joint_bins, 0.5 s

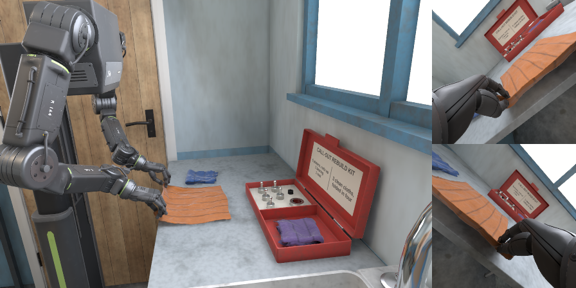R joints -18 28 -66 99 -65 -62 99, 216 -74 39, 28 0 -96, 96 0 28, 0, tips 14 40 105, 22 45 106, 3 44 105, -10 38 101, -23 71 92. L joints -26 36 -55 103 -69 -53 103, 215 146 39, 29 0 -96, -96 -1 -29, 0, tips 14 -44 100, 21 -48 105, 3 -48 104, -11 -43 102, -23 -45 92. Torso joints 935. Base. Camera 348 -926 514, 8 96 -28, 99 -9 -5

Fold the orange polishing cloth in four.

137 134 140 164 186 119 76 0 129 132 125 127 125 127 128 127 128 128 127 128 128 125 128 138 139 136 165 199 118 70 0 128 128 128 128 129 128 128 129 128 128 128 128 128 128 128 128 128 128 128
